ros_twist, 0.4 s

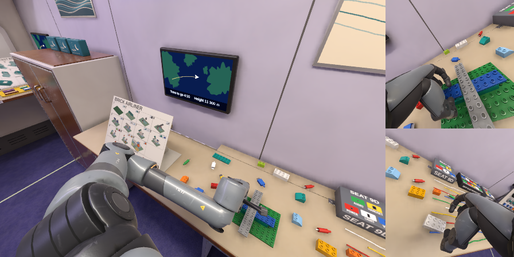R 458 -209 845, 0 0 -100, 96 -29 1, 26, tips 17 17 108, 27 75 109, 6 43 75, -13 40 67. L 476 166 818, 5 -10 -99, -94 -33 -2, 14, tips 17 -25 108, 26 -66 109, 6 -44 64, -14 -42 57. Base. Head 45 35. Camera 113 62 1394, 58 58 -57, 71 -71 0

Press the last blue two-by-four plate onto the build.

right_twist: {linear: {x: 0.000, y: 0.000, z: 0.000}, angular: {x: 0.00, y: 0.00, z: 0.00}}
right_gripper: {position: 0.025}
right_thumb: {thumb_x: 0.000, thumb_y: 0.000, thumb_z: 0.000}
right_index: {index_x: 0.000, index_y: 0.000, index_z: 0.000}
right_middle: {middle_x: 0.000, middle_y: 0.000, middle_z: 0.000}
right_ring: {ring_x: 0.000, ring_y: 0.000, ring_z: 0.000}
left_twist: {linear: {x: -0.001, y: 0.000, z: -0.013}, angular: {x: 0.00, y: 0.00, z: -0.01}}
left_gripper: {position: 0.000}
left_thumb: {thumb_x: 0.000, thumb_y: 0.000, thumb_z: 0.000}
left_index: {index_x: 0.000, index_y: 0.000, index_z: 0.000}
left_middle: {middle_x: 0.000, middle_y: 0.000, middle_z: 0.000}
left_ring: {ring_x: 0.000, ring_y: 0.000, ring_z: 0.000}
cmd_vel: {linear: {x: 0.000, y: 0.000}, angular: {z: 0.000}}
head: {pan: 0.00, tilt: 0.00}
